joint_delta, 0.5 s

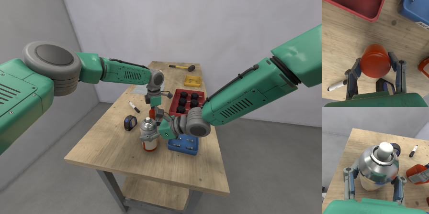R joints 122 -3 36 106 -69 26 9, 462 124 992, 15 85 -50, 99 -17 0, 66. L joints 104 9 53 61 -59 -68 -19, 639 126 938, 0 0 -100, -88 -48 0, 63. Torso joints 346. Base. Camera 132 15 1366, 80 12 -59, 15 -99 0

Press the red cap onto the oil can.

R500500500500500501499478 L600537545576516425442497 B500500500
